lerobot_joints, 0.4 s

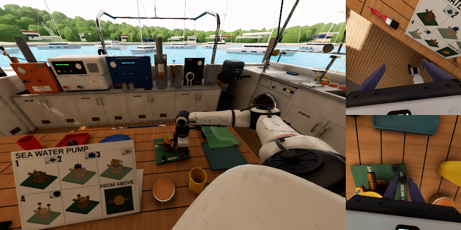R joints 45 73 -61 103 -105 79 -18, 401 -411 37, 0 0 -100, -72 70 0, 36. L joints 116 49 -100 95 -72 98 -134, 469 260 310, 0 0 -100, 0 -100 0, 128. Torso joints 365. Base. Head -46 33. Camera 132 -64 595, 58 -61 -54, -72 -69 0
{"right_j1.pos": 44.5, "right_j2.pos": 72.8, "right_j3.pos": -60.6, "right_j4.pos": 102.8, "right_j5.pos": -105.5, "right_j6.pos": 78.7, "right_j7.pos": -17.7, "right_grip.pos": 28, "left_j1.pos": 115.5, "left_j2.pos": 48.6, "left_j3.pos": -99.9, "left_j4.pos": 95.0, "left_j5.pos": -72.5, "left_j6.pos": 97.9, "left_j7.pos": -133.8, "left_grip.pos": 100, "t1.pos": 365.4, "forward.pos": 0.0, "left.pos": 0.0, "turn_left.pos": 0.0, "pan.pos": -46.1, "tilt.pos": 32.7}

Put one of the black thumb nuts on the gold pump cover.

{"right_j1.pos": 44.5, "right_j2.pos": 72.7, "right_j3.pos": -60.6, "right_j4.pos": 102.8, "right_j5.pos": -105.6, "right_j6.pos": 78.6, "right_j7.pos": -17.7, "right_grip.pos": 0, "left_j1.pos": 115.5, "left_j2.pos": 48.6, "left_j3.pos": -99.9, "left_j4.pos": 95.0, "left_j5.pos": -72.4, "left_j6.pos": 97.9, "left_j7.pos": -133.8, "left_grip.pos": 100, "t1.pos": 365.4, "forward.pos": 0.0, "left.pos": 0.0, "turn_left.pos": 0.0, "pan.pos": -46.1, "tilt.pos": 32.7}
